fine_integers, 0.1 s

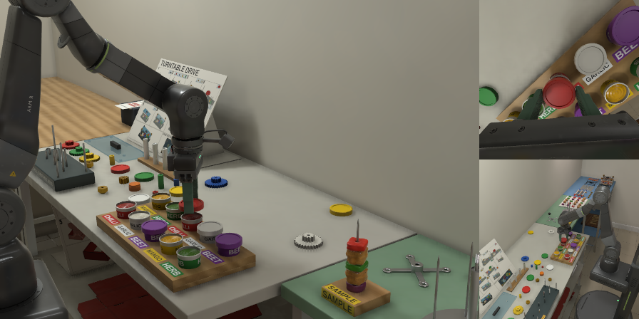R 478 -8 89, 1 0 -100, -52 -85 0, 57. Base. Camera -24 -1276 629, 42 85 -31, 89 -45 -2
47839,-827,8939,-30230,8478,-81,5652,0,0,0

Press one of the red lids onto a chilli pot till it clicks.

47867,-778,8919,-30227,8477,-83,4522,-2,0,1
